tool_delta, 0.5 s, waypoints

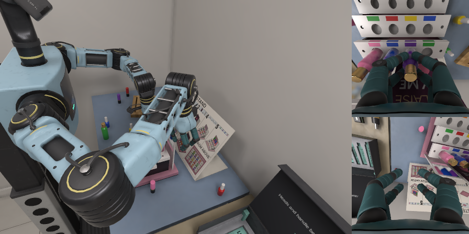R 58 458 464, 13 99 9, -55 0 83, 30, tips 19 -23 131, 19 23 131, -19 23 131, -19 -23 131. L -68 573 674, 13 99 5, -37 0 93, 4, tips 19 10 130, 19 -11 130, -19 -12 130, -19 11 130. Base. Camera 767, 4 61 79, 100 -7 0

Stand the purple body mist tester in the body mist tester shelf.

R500500500500500500501t500500500i500500500m500500500r500500500 L493501507500511500496t499498499i500506497m500506498r500493497 B501500500
